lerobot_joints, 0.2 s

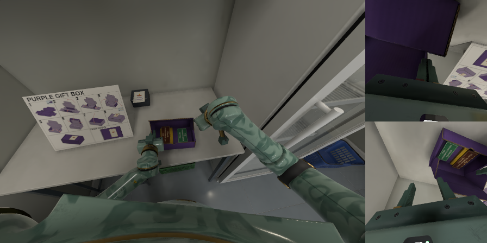R joints 41 18 -52 123 62 -127 66, 447 -52 1096, 60 14 -79, -56 78 -28, 56. L joints -4 21 -38 111 -34 -67 93, 438 191 959, 92 19 -33, -22 98 -3, 2. Torso joints 462. Base. Head 5 52. Camera 106 7 1493, 62 6 -78, 9 -100 0
{"right_j1.pos": 40.6, "right_j2.pos": 18.1, "right_j3.pos": -52.3, "right_j4.pos": 122.9, "right_j5.pos": 61.9, "right_j6.pos": -126.9, "right_j7.pos": 65.7, "right_grip.pos": 51, "left_j1.pos": -3.9, "left_j2.pos": 21.1, "left_j3.pos": -37.8, "left_j4.pos": 110.8, "left_j5.pos": -34.3, "left_j6.pos": -66.6, "left_j7.pos": 93.5, "left_grip.pos": 2, "t1.pos": 462.3, "forward.pos": 0.0, "left.pos": 0.0, "turn_left.pos": 0.0, "pan.pos": 5.1, "tilt.pos": 51.6}

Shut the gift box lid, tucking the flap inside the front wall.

{"right_j1.pos": 48.6, "right_j2.pos": 12.5, "right_j3.pos": -53.6, "right_j4.pos": 116.3, "right_j5.pos": 76.8, "right_j6.pos": -137.5, "right_j7.pos": 60.0, "right_grip.pos": 54, "left_j1.pos": -3.9, "left_j2.pos": 21.0, "left_j3.pos": -37.8, "left_j4.pos": 110.5, "left_j5.pos": -34.9, "left_j6.pos": -66.5, "left_j7.pos": 93.9, "left_grip.pos": 3, "t1.pos": 462.3, "forward.pos": 0.1, "left.pos": 0.1, "turn_left.pos": 0.0, "pan.pos": 5.2, "tilt.pos": 51.6}
